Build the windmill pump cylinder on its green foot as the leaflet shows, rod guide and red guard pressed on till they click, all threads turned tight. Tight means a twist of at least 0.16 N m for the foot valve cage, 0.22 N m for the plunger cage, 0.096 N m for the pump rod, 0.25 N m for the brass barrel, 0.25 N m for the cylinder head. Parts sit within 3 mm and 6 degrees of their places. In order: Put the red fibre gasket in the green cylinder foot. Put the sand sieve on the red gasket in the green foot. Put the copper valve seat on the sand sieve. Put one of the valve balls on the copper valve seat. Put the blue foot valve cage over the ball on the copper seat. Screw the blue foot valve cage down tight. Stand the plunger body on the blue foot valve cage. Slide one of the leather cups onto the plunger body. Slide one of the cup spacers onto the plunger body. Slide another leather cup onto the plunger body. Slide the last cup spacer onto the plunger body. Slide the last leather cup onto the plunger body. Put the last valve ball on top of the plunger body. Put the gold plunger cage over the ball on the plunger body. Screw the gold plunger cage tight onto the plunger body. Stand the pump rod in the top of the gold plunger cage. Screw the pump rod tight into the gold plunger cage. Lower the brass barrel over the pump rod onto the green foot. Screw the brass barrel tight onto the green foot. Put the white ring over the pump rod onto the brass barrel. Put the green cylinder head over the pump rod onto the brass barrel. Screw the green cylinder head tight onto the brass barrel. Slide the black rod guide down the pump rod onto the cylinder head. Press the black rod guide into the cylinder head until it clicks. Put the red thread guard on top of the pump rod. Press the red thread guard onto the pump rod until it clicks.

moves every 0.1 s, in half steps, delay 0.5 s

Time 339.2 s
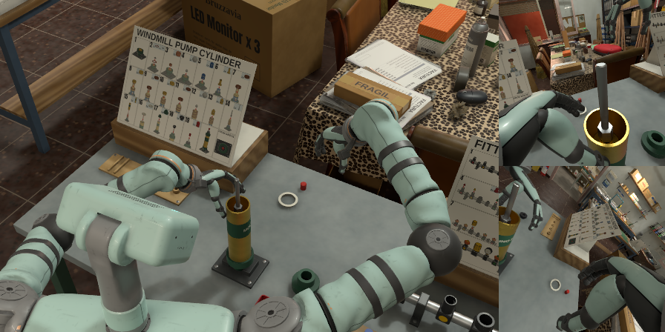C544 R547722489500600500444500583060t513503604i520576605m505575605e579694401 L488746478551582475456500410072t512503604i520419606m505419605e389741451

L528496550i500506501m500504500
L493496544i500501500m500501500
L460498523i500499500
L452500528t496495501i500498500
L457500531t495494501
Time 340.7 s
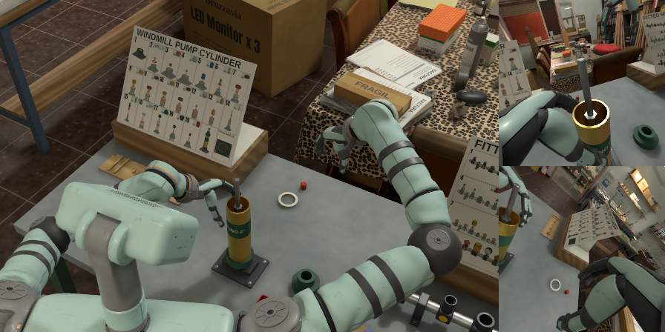C544 R547722489500600500444500583060t513503604i520576605m505575605e579694401 L489746472551583475456500410073t511501605i519414604m505417605e390742451

L452498528t496494501
L461500531t496493501
L486500495t497492501
L509498457t498492501
L511496459
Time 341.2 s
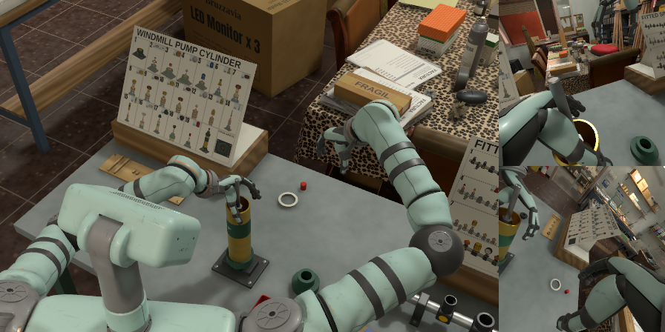C544 R547722488500600500444500583060t513503604i520576605m505575605e579694401 L498746475550583474455499411075t516508604i520421606m505419605e397740452

Lt501500500e506508496
Lt502503500
hold
hold
hold
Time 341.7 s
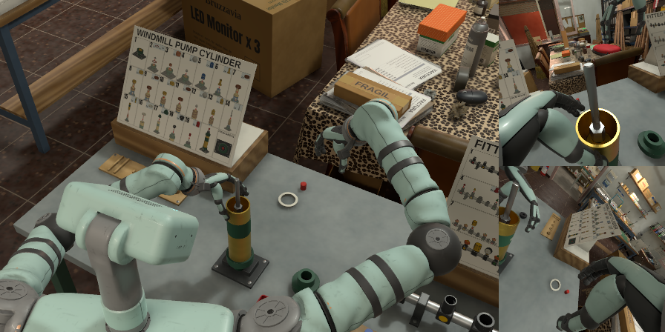C544 R547722489500600500444500583060t513503604i520576605m505575605e579694401 L492746476551582475456500410070t511501605i520419606m505419605e392741451

hold
L500498498
hold
hold
L525496508
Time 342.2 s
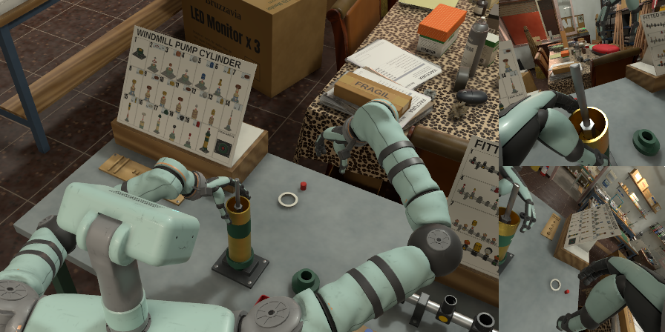C544 R547722489500600500444500583060t513503604i520576605m505575605e579694401 L492746474550583475455500410071t513502605i520419606m505419605e393742451

L545496518
L513496513
L471498512t501491502
L458500527t498490502
L455500531t498490502
